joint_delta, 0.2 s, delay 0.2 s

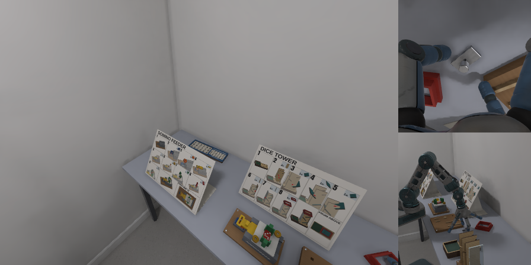R joints 106 -57 26 123 -6 24 -119, 276 -407 33, 15 -3 -99, 29 96 1, 67, tips 0 -40 158, 124 0 138, 0 47 157, -124 0 138. Torso joints 586. Base. Camera 23 190 772, 78 23 -58, 29 -96 0

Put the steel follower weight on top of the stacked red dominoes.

R498499510501508487499469t500514500i500500500m500487500r500500500 T499 B500500500
